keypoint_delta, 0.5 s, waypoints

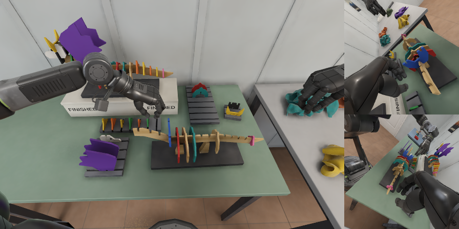R 405 334 323, -5 100 -1, -100 -5 -5, 13, tips 15 33 124, 24 61 126, 6 61 125, -10 40 66, -22 39 60. L -74 408 368, 6 99 12, -100 6 -3, 13, tips 15 -32 125, 24 -60 125, 7 -61 126, -10 -40 66, -21 -39 60. Base. Head 14 46. Camera 1401, -1 74 67, 100 1 0

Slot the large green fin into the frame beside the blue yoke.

R500500500504500500495500500t500500500r500500500l500500500 L381603566497488551497488549t500500500i500500500m500500500r500500500l500500500 B500500500
